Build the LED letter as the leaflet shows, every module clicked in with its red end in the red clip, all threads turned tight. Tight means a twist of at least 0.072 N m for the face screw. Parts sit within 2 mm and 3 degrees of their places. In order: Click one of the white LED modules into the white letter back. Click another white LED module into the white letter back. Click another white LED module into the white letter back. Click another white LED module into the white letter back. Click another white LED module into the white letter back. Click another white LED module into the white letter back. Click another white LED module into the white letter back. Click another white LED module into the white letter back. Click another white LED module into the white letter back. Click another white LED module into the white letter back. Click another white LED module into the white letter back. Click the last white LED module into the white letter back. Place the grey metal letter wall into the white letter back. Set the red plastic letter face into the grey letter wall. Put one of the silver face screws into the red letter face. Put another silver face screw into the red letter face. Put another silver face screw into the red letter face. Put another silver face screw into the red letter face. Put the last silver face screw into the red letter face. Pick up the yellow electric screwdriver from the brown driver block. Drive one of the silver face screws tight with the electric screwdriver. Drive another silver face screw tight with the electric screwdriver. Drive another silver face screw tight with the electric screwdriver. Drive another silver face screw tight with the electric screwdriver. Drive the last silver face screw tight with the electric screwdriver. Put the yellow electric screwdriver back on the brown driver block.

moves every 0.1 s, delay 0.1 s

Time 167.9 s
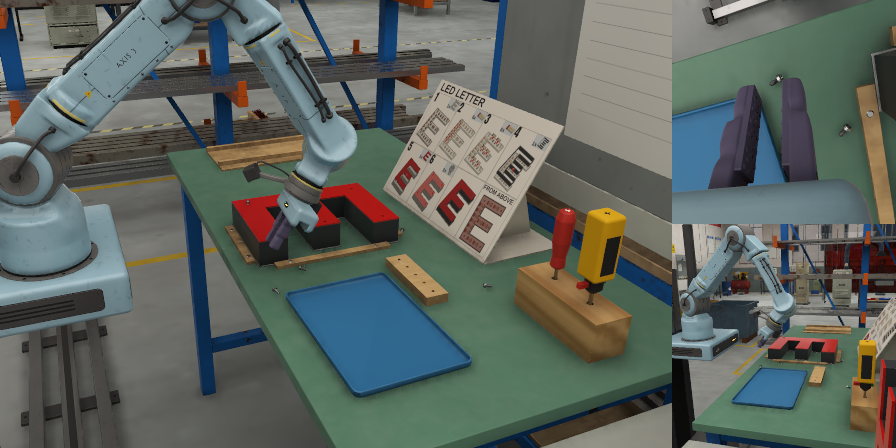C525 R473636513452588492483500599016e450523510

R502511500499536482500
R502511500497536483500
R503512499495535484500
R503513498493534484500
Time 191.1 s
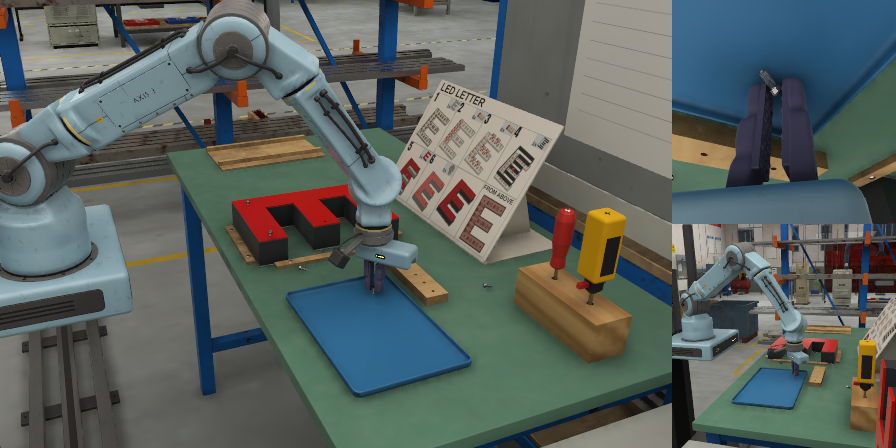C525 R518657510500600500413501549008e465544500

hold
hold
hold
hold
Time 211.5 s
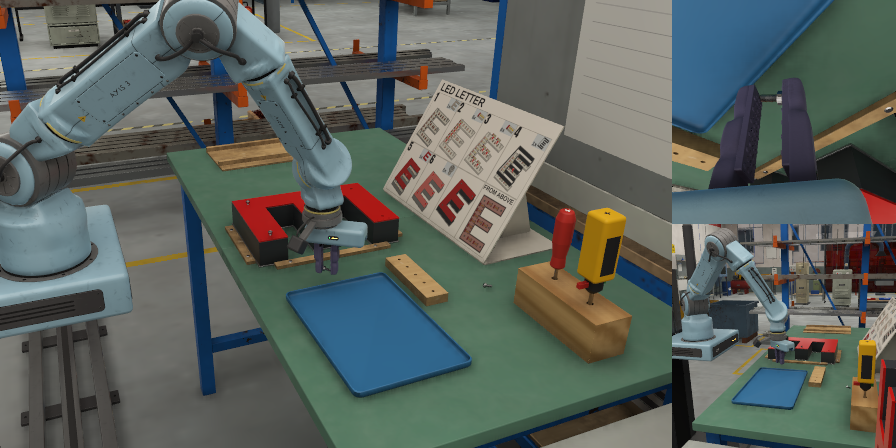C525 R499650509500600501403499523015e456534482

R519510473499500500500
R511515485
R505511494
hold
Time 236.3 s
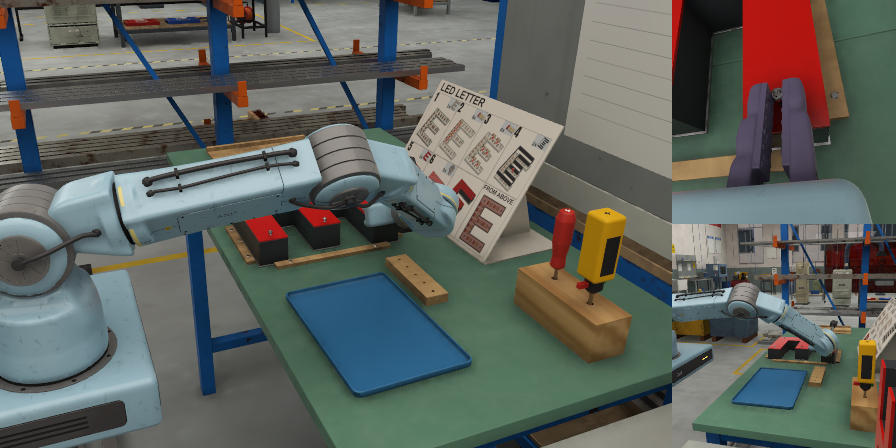C525 R527642564464537586592500538007e502581465

R500502500500499501508
hold
R500501500500500500500
hold
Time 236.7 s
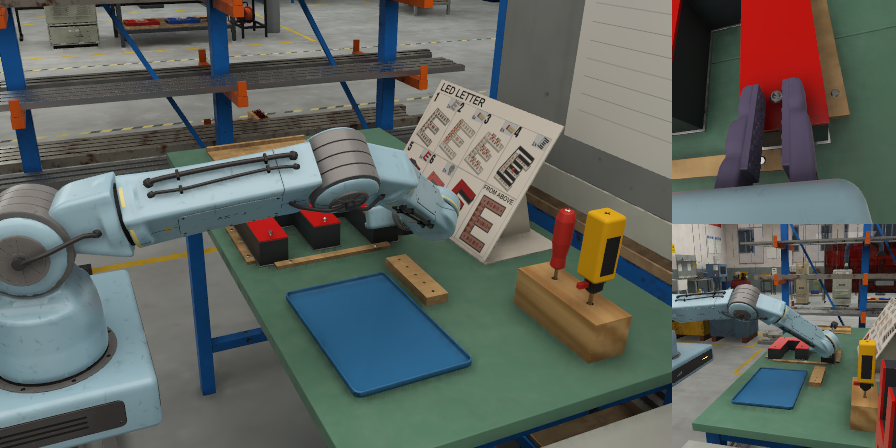C525 R527643564463537586592501539016e502582465

hold
R501500501
R502500501
R502498501
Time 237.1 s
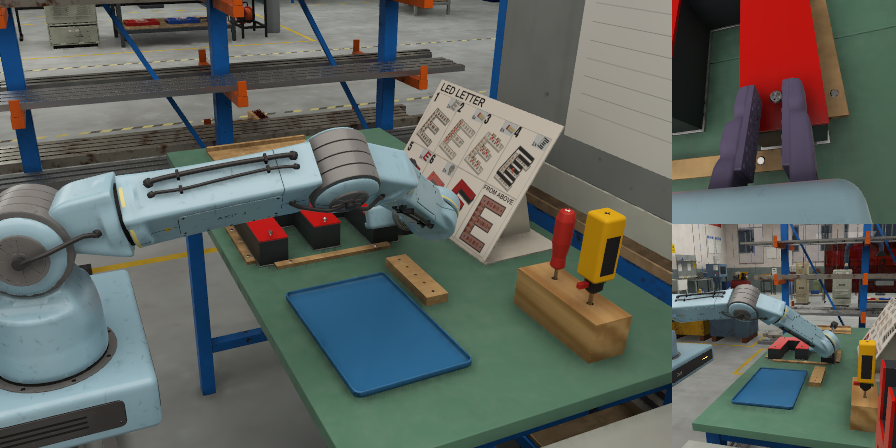C525 R528643564464537586592501539016e502582466

R501496500
R500494500
R501492500
R502491501
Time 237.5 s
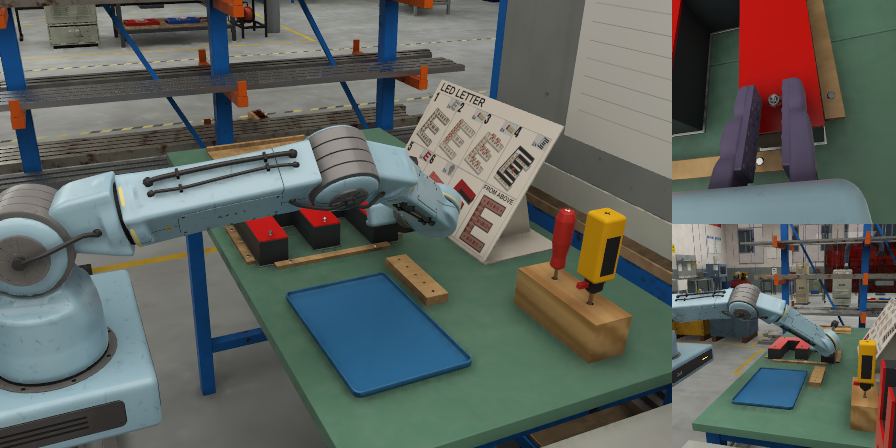C525 R528640564464537586592501539016e502580466

R503492502
hold
hold
R500500500
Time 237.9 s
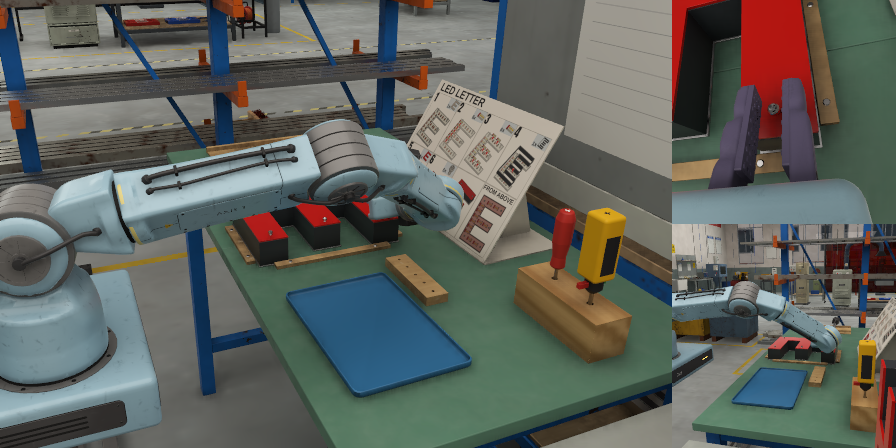C525 R529638565464537586592501539016e502579466

hold
R500497500
R500485500
R500471500
R500457499
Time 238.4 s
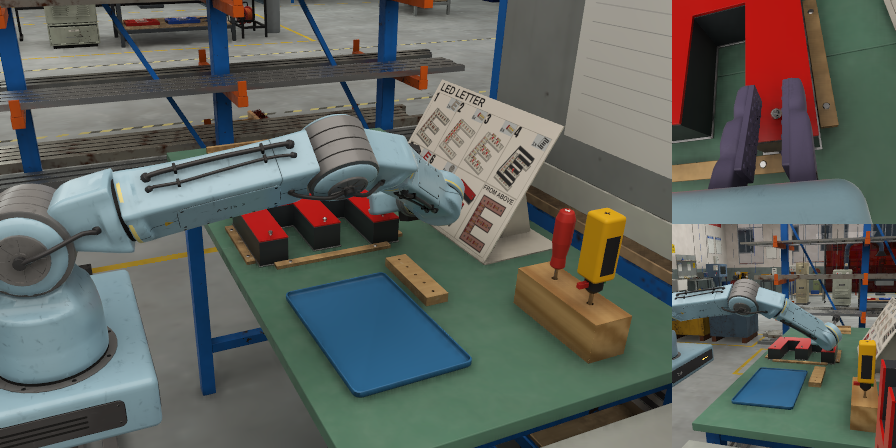C525 R529632565464537586592501539016e501575466

R500448500
R499443500e492465494
R499443499500500500540
R504446495500502500500
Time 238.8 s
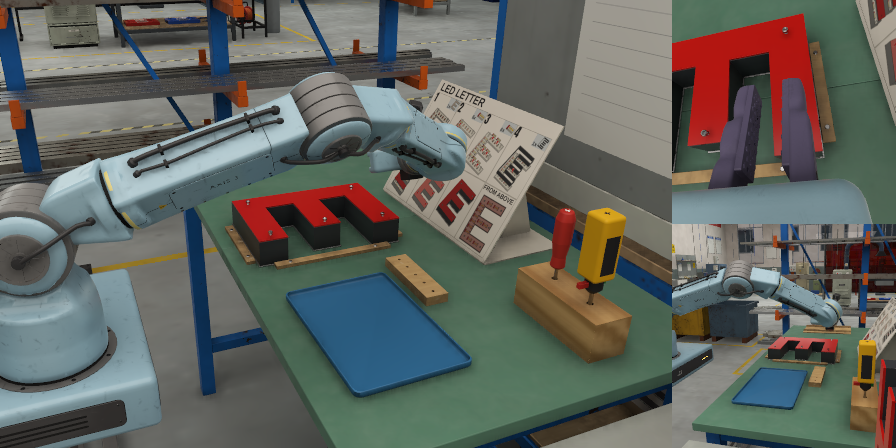C525 R529608564464537586592501539016e497559464

R510451490499505499500
R521467477496512499500
R532485464494518498500
R537496457493520498500
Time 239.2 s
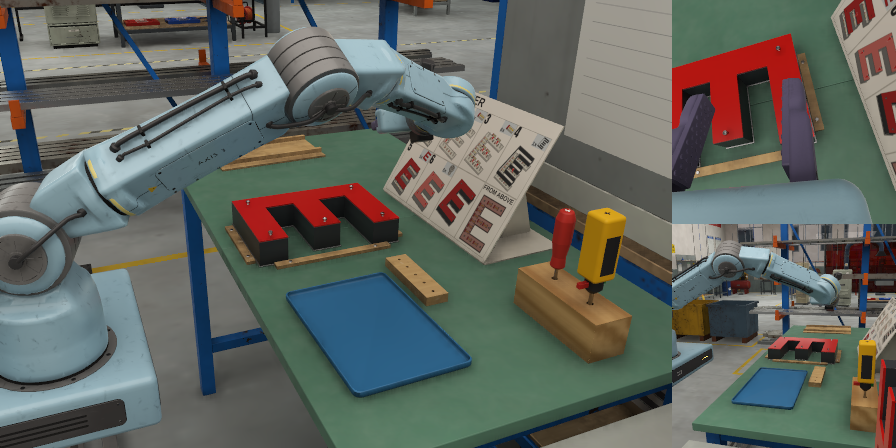C525 R538593555479542588597501523056e493545456

R539500455492521499500
R538501457493521500500
R540501455493522500500
R538501455492522501500
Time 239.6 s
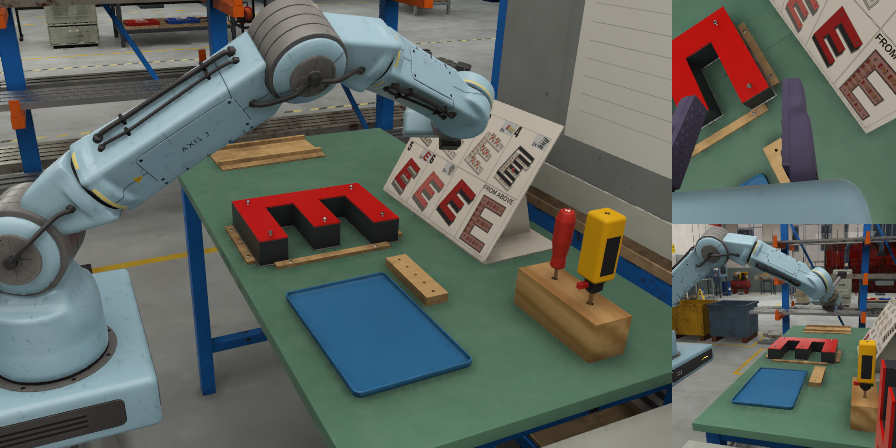C525 R555594536507552585600501491056e489537448

R538501455492522501500
R538501455492521502500e494492496
R538502455492521502500
R538501454493522503500
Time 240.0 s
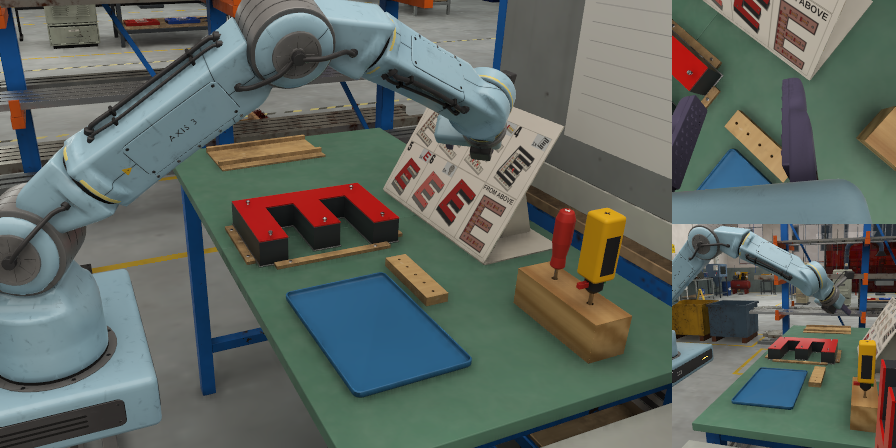C525 R571594515531562572592501460056e486533446

R537501455493522504500
R537502454494521504500
R536501455494521504500
R536501454494521505500
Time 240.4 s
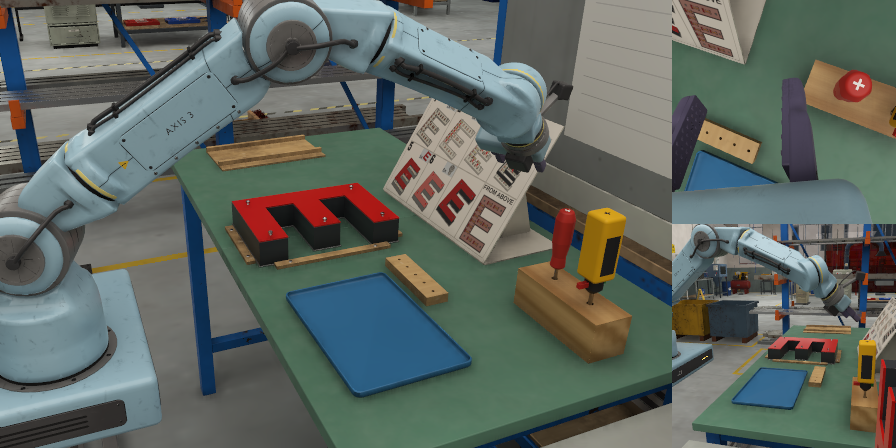C525 R587595495547570553574501433056e487534451

R536501455494521506500
R536502454495522506500
R534502456496521506500
R528503463496517505500
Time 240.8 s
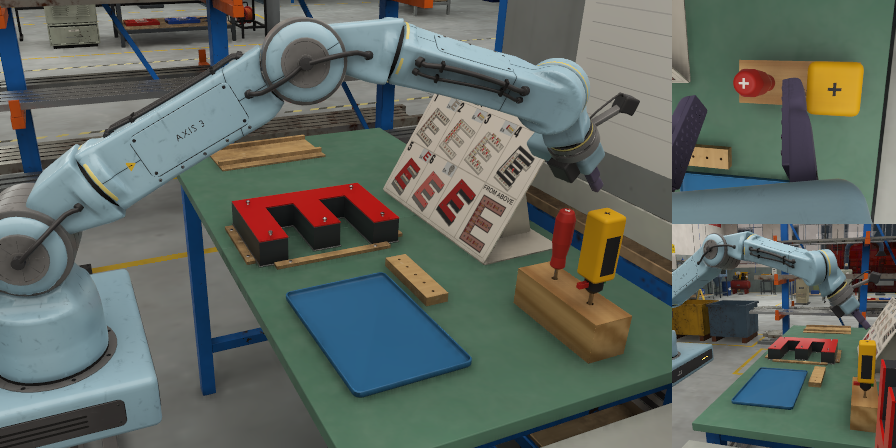C525 R602595475554578531549501413056e494546454

R520505474497512504500
R510503487499507502500
hold
hold
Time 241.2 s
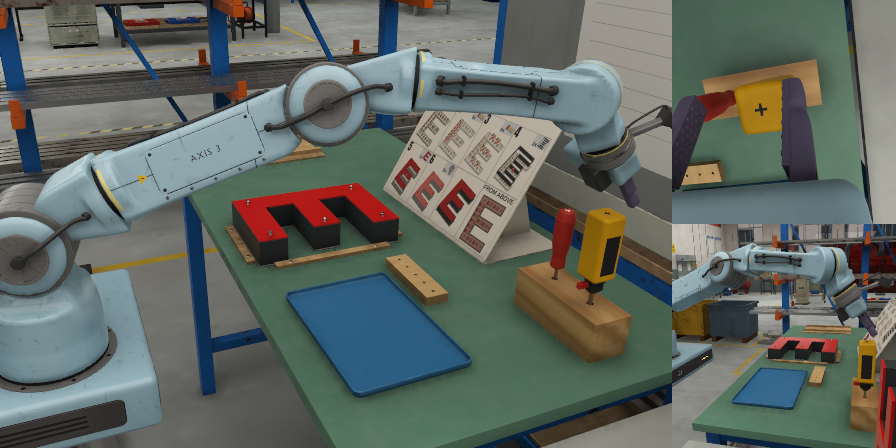C525 R608596467554581523538500408056e498556453

hold
R499511500
R499522499499500499500
R499533500
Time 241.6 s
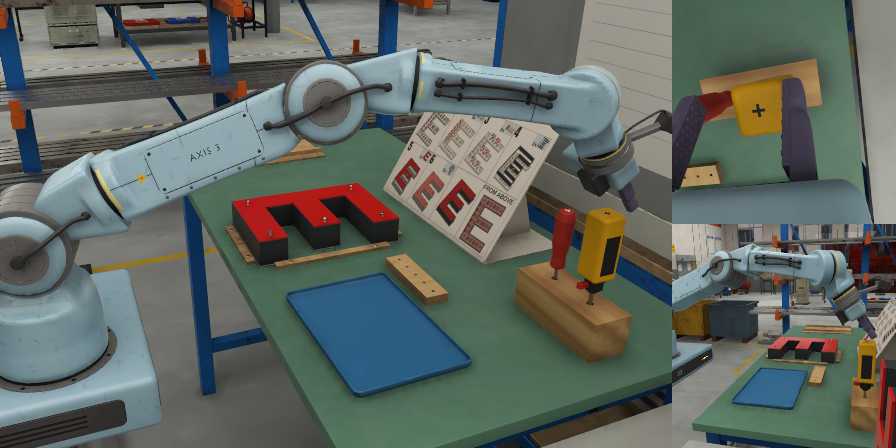C525 R608601467554581522538500408056e498555454

R500538500
R499533501
R499523502
R498511503
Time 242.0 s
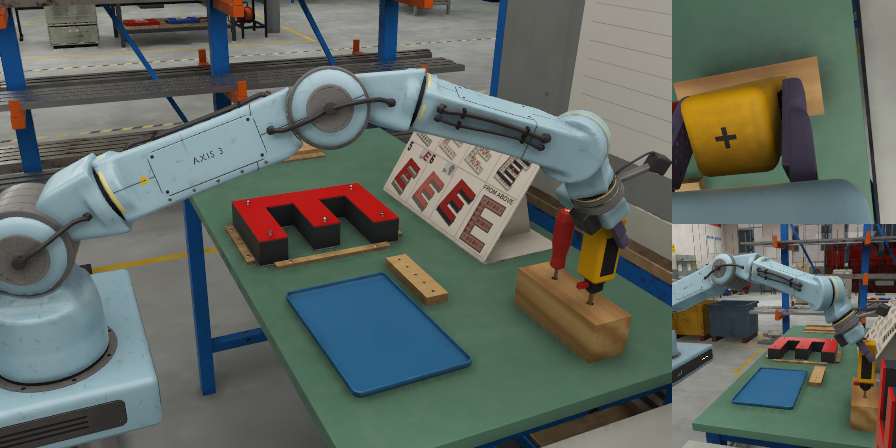C525 R607614468555581522538499408056e499557455

R499504502
hold
R500499501
R500500501500500500460
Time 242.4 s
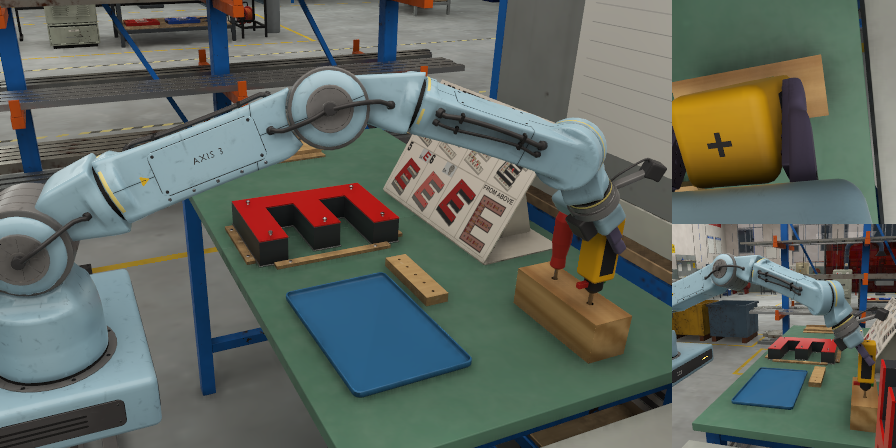C525 R607615469555581522538499408055e499557455

R500500500500500500460
R500500500500500500460
R500500500500500500460
R500500500500500500490
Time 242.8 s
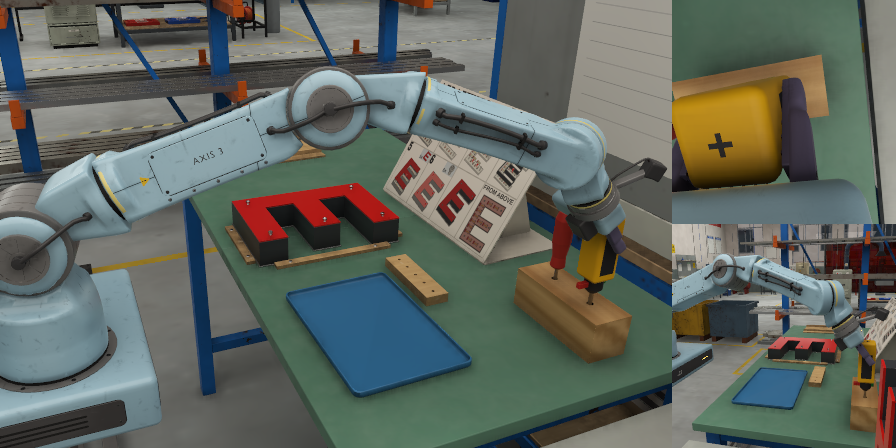C525 R607615469555581522538499408041e498557455

R500500500500500500490
R500500500500500500490
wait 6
R500489500
R500478500
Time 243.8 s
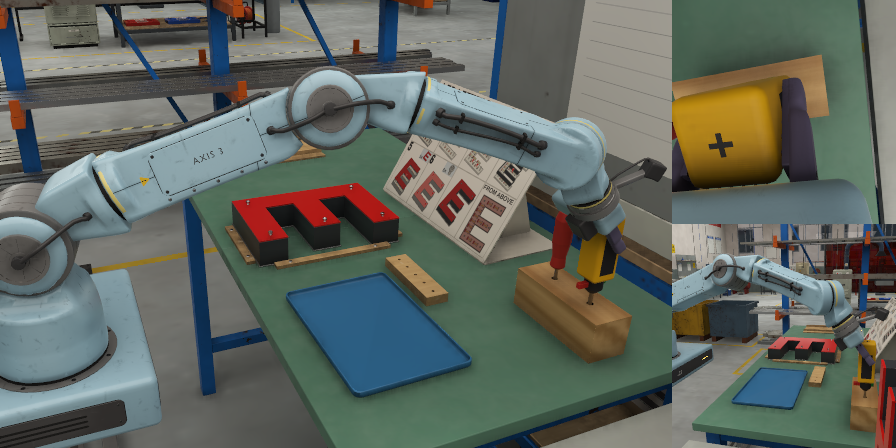C525 R607615469555581522538499408041e498557455

R499468500
R499466500
R499468500
R500472500
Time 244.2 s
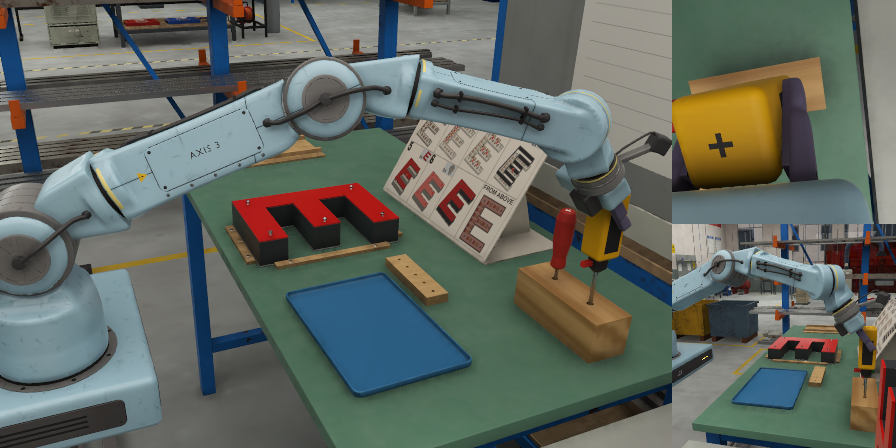C525 R607602469555581522538499408041e497553455

R500471500
R498468501
R488465509501496500500
R477466517501492500500
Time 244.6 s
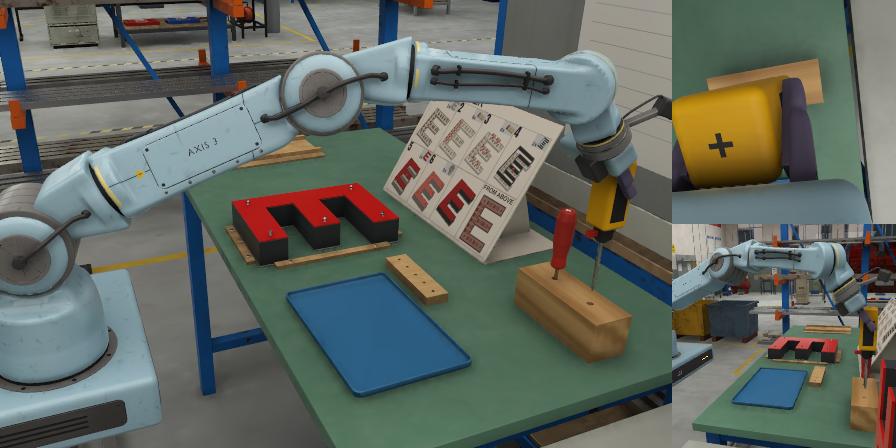C525 R606589469555581522539499408041e495550455

R467477524500489500500
R463492527500488500500
R459499531500486501500
R457499531500485501500e473466499
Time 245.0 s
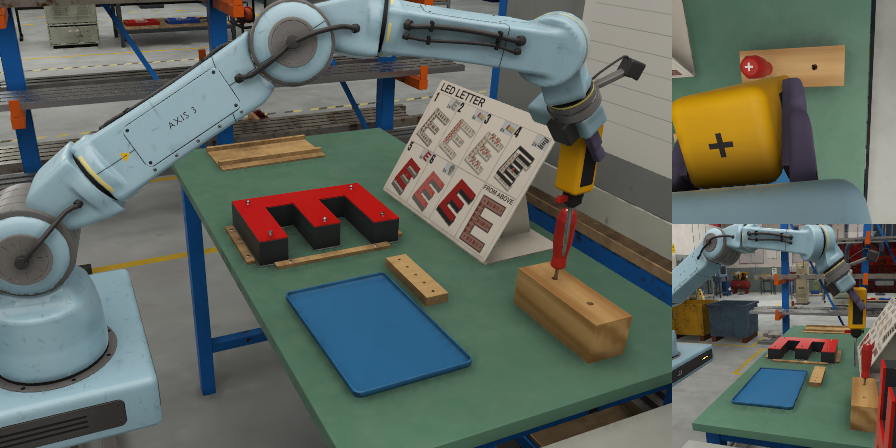C525 R592582480551580531554499416041e483532458

R455499533501485501500e473470497
R456499533501485501500e476475499
R457500536500484501500e478480501
R459499536500484500500
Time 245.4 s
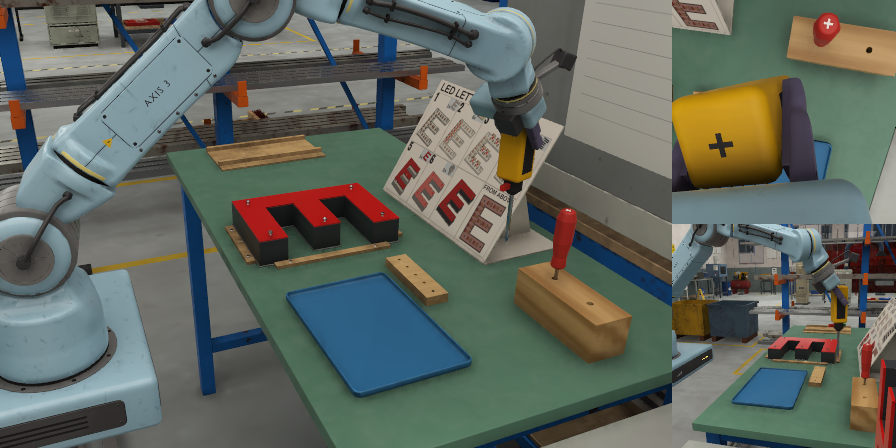C525 R573582495541581542572500430041e472520458

R461500538500484501500
R463499540500484501500
R466499543500484501500
R468499544500483500500
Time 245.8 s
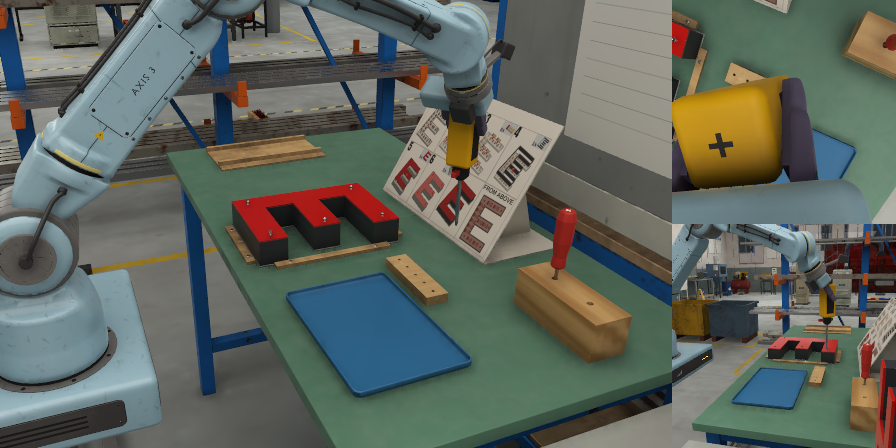C525 R556582512530581551586500450041e467516460

R471499546500483500500
R473499548500483501500
R476499550501483501500
R480500549501483500500
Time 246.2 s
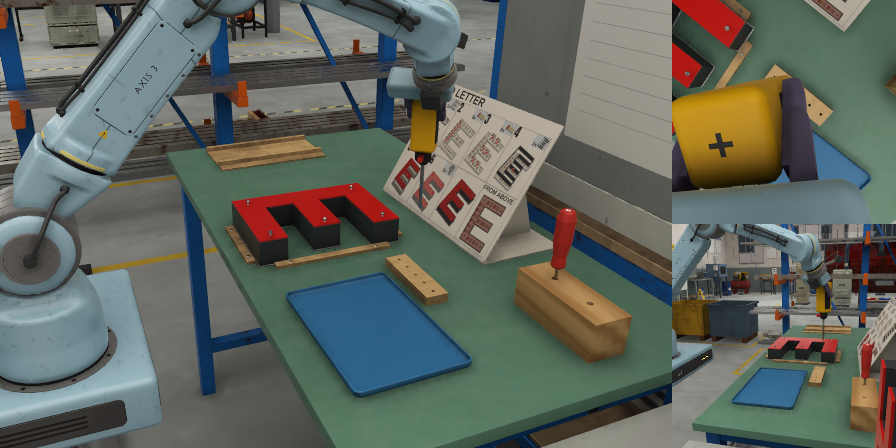C525 R543582535514581557597500476041e467519467

R481499551500483500500
R482499550500483500500
R482502550500483501500
R483507547500484501500
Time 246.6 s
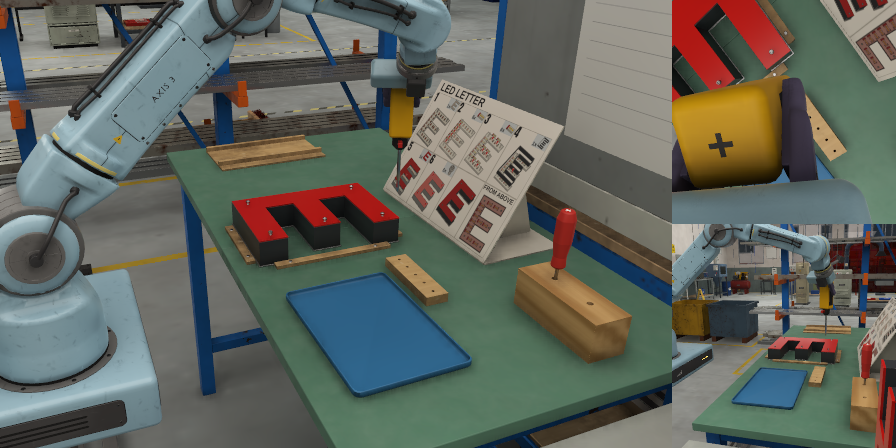C525 R536582554500581559600500499041e471528478

R488519534500489500500
R493531518501494500500
R498533505e509511501
R500530500e508508498
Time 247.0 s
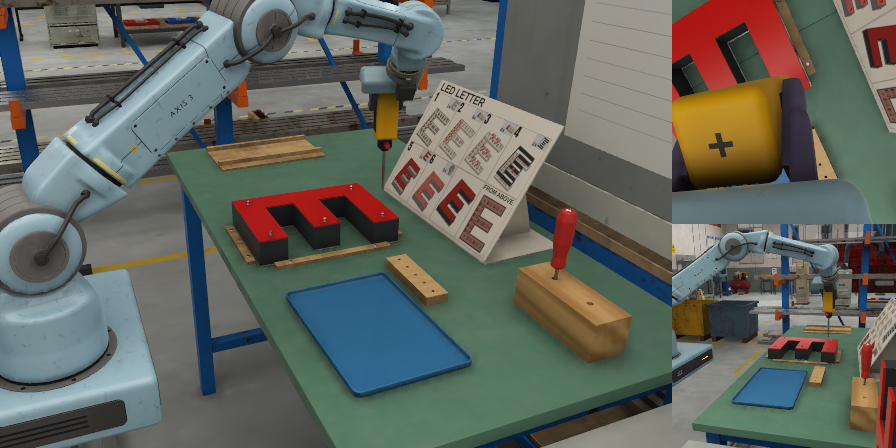C525 R531592567491581559599501514041e475537485

R500518499e505505499
hold
hold
R500499499
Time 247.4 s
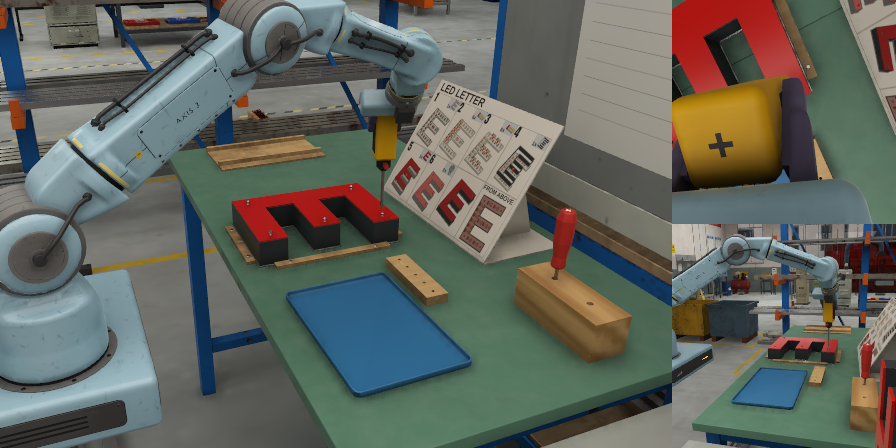C525 R531599567491580559599501514041e476538484

hold
R500500499
R501501497
R502502495
R502502496
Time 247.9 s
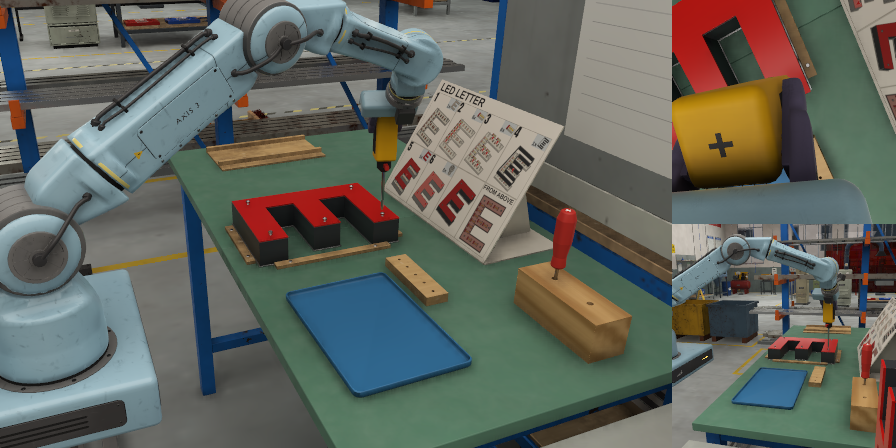C525 R532600566491580559599501514041e476538484

hold
R500501500
R500501500
R500501499
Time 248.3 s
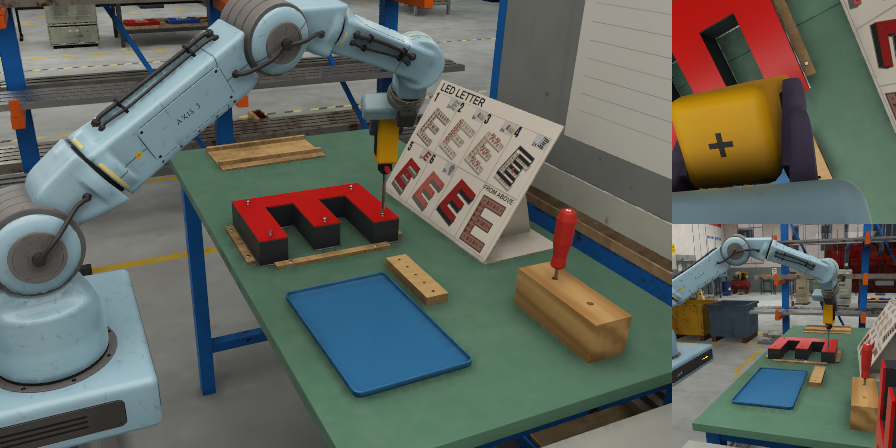C525 R532600566491580559599501514041e477539484

R500501499
hold
R500500500499500500500
hold
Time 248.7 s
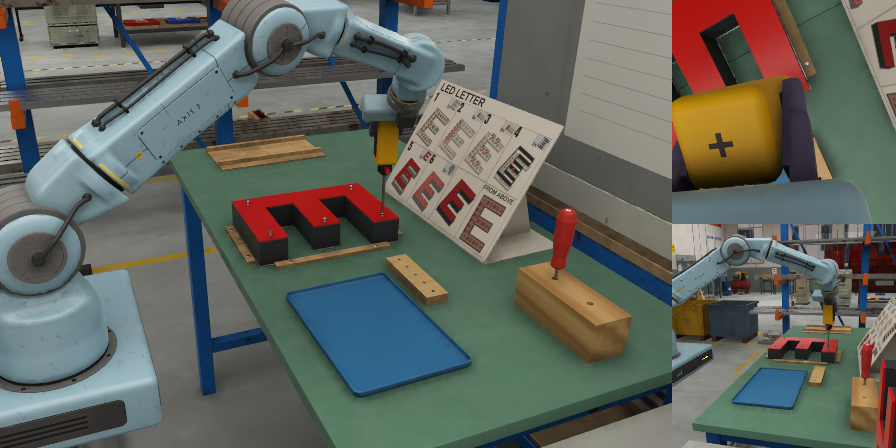C525 R532601566491580559599501514041e477539484

hold
R500501499
R500502499
R500503499
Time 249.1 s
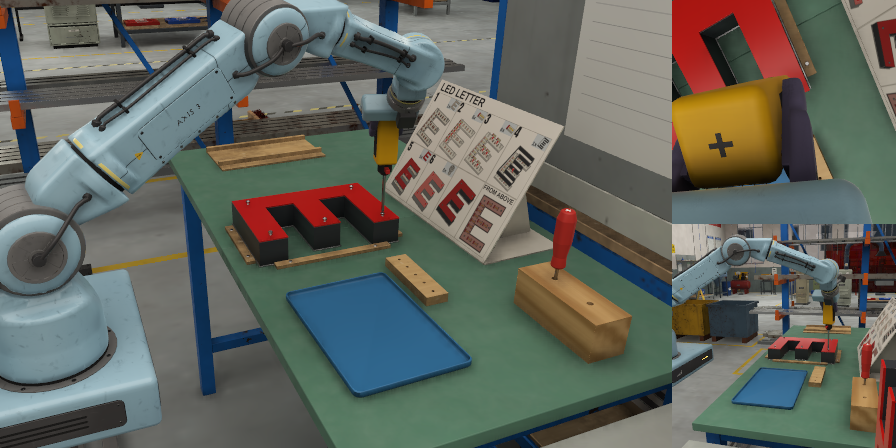C525 R532601566491580559599501513041e477539484

R500503499
R500503499
hold
hold
R500504500
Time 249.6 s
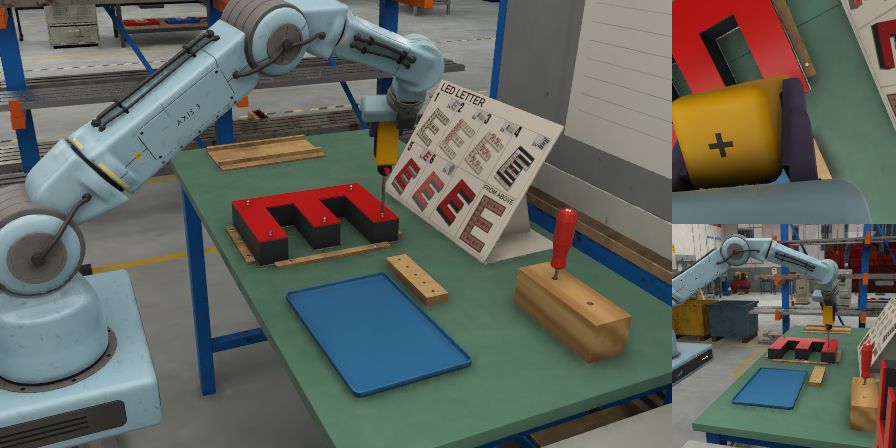C525 R532601566491580559599501513041e477539483

R500505501
R500506501
hold
hold
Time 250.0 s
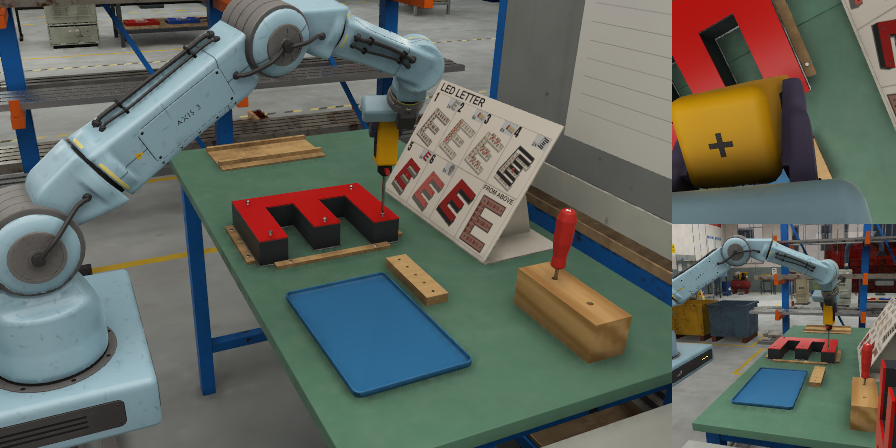C525 R532601566491580559599501513041e477539484

hold
hold
hold
hold
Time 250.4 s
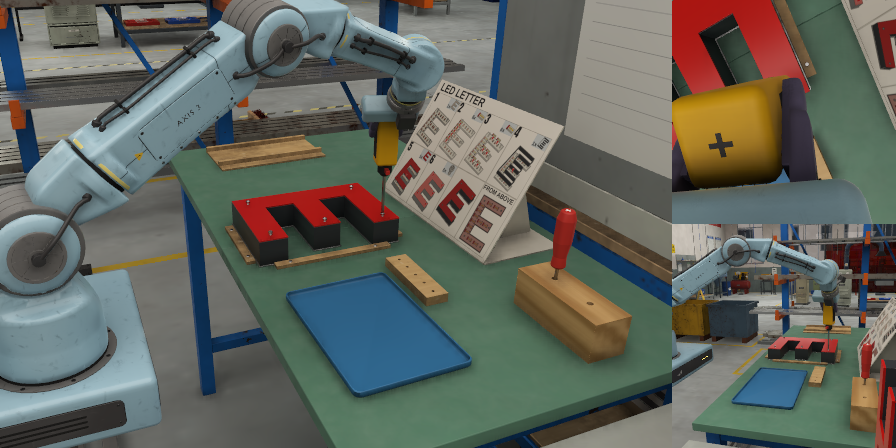C525 R532601566491580559599501513041e477539484

hold
hold
R499505501
hold
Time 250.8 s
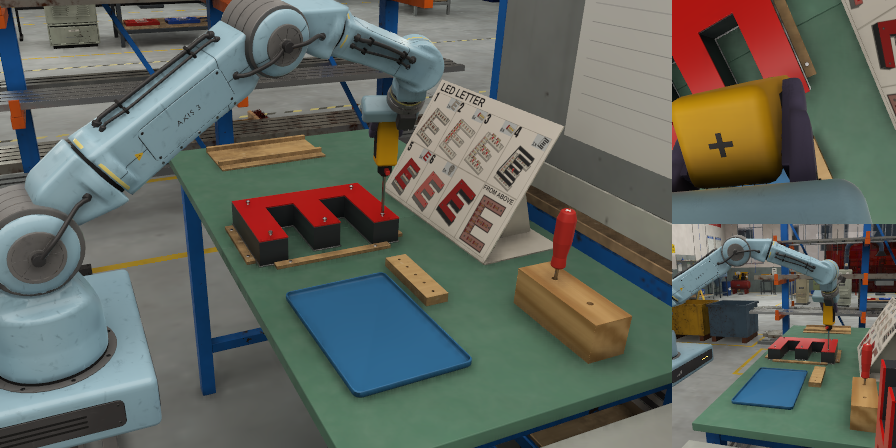C525 R532601566491580559599501513041e477539484

hold
R500505500
hold
hold
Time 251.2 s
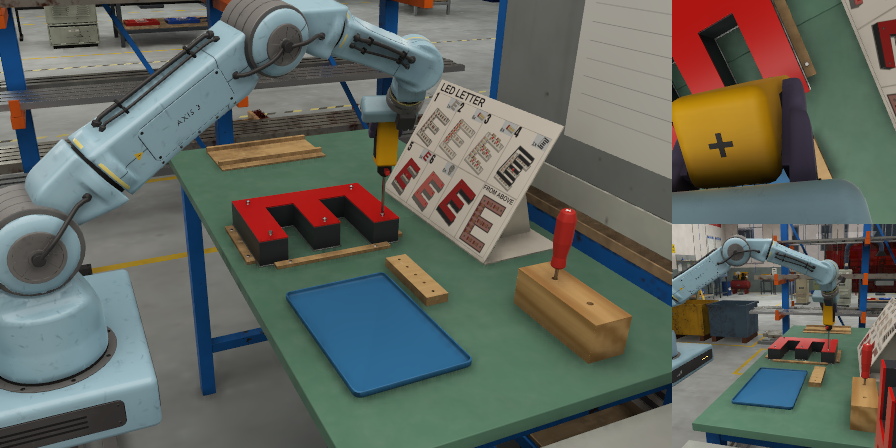C525 R532602566491580559599501513041e477539484

hold
hold
hold
R500505501
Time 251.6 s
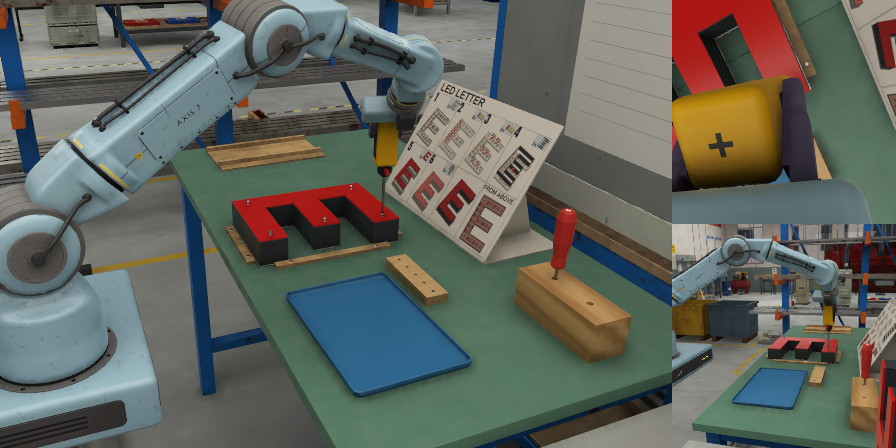C525 R532602566491580559599501514041e477539484

hold
hold
R500505500
hold
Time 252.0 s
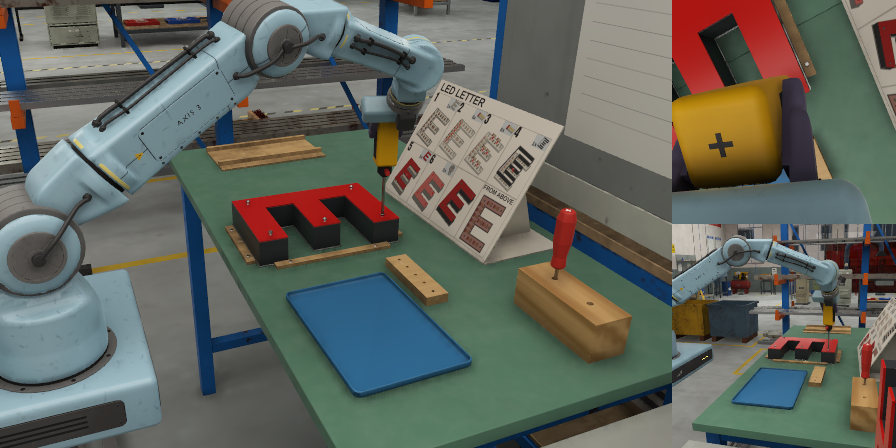C525 R532602566491580559599501514041e477539484

hold
hold
hold
hold
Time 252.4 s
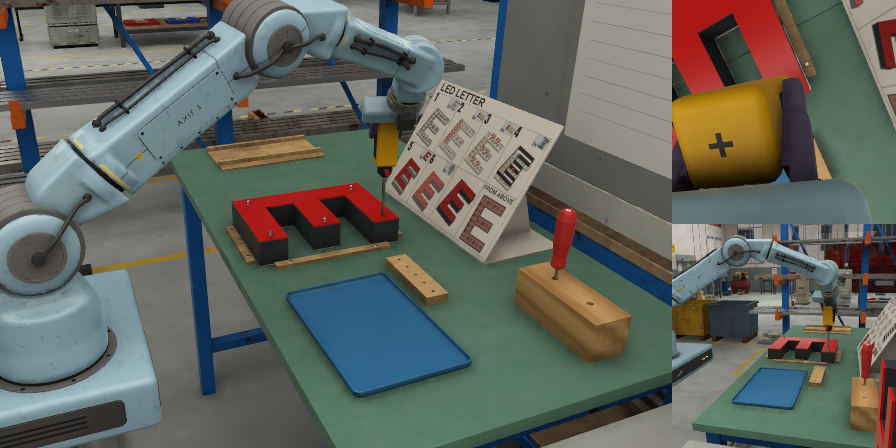C525 R532602566491580559599501514041e477539484

R500505501
hold
hold
R499505500
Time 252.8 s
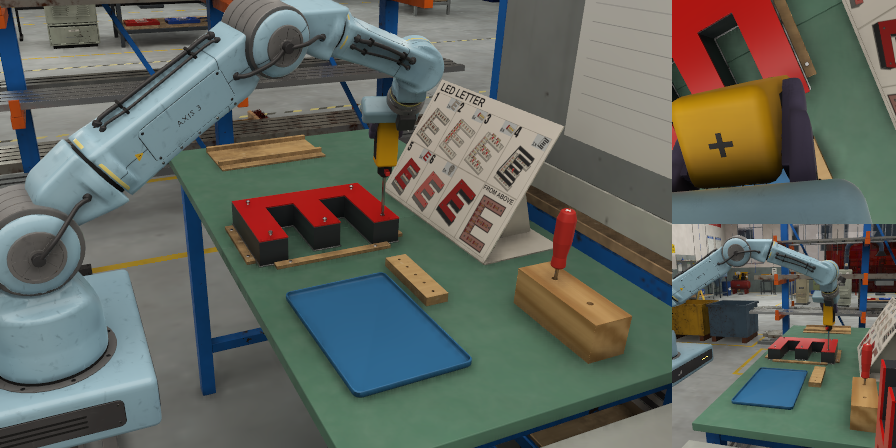C525 R532602566491581559599501514041e477540484

hold
hold
R500505501
hold
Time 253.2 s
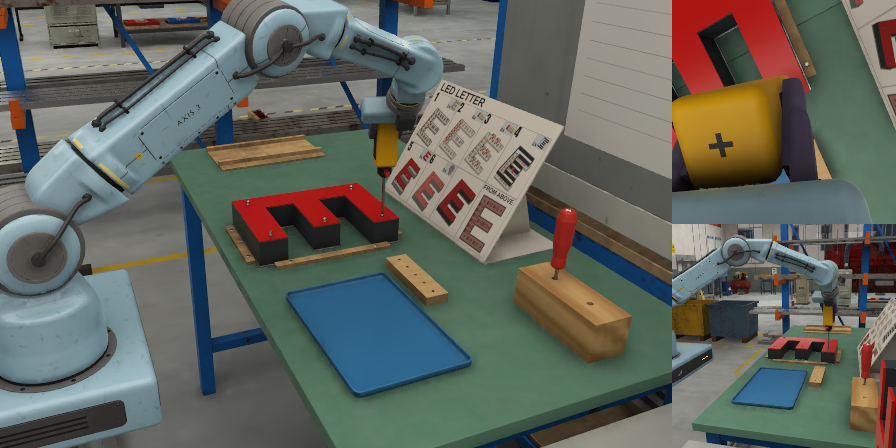C525 R532602566491580559599501514041e477539484

hold
hold
hold
R500506500
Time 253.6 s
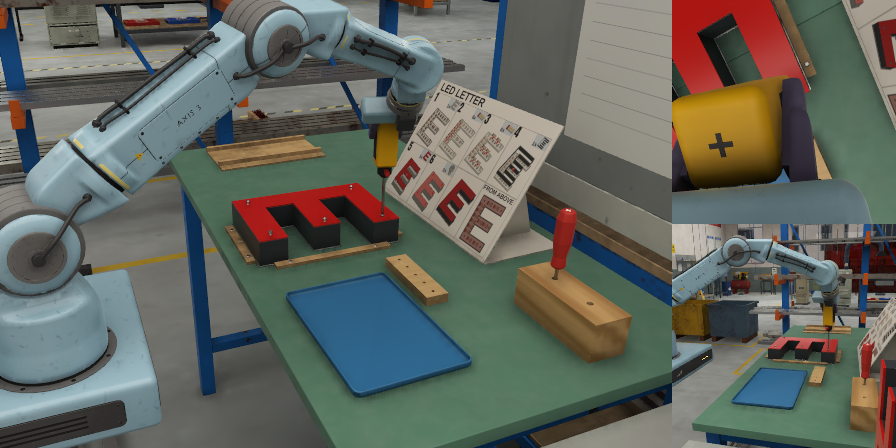C525 R532602566491581559599501514041e477539484

hold
hold
R500506501
hold
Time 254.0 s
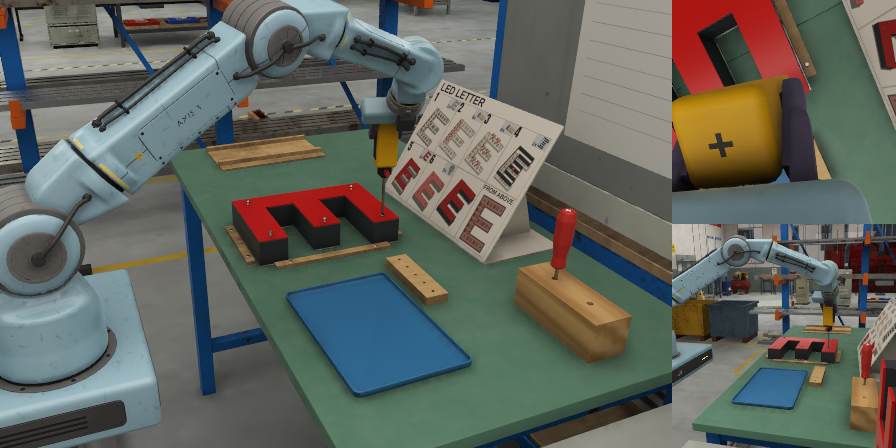C525 R532602566491580559599501514041e477540484

hold
hold
R500504501499498500500
R500502501499496501500
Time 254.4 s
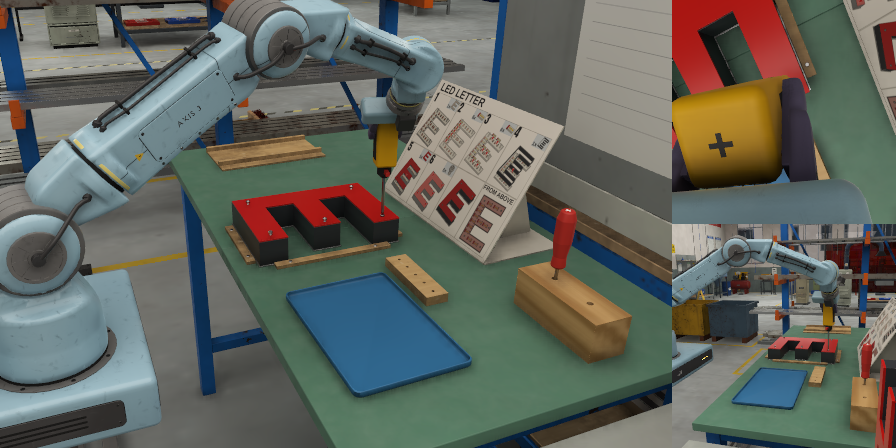C525 R532602566490581558599500517041e477540484

R500502501499496500500
R499501500
R500498500500499500500
R500496500
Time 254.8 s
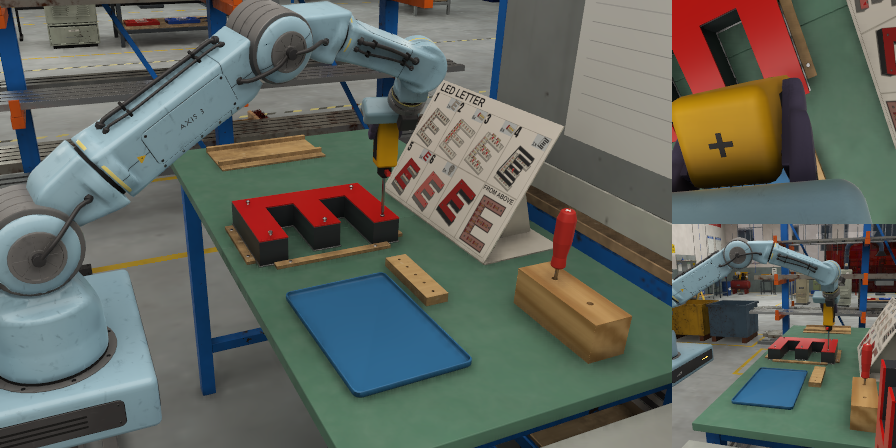C525 R532602567487581558598501520041e478541485

hold
hold
R500498500
hold
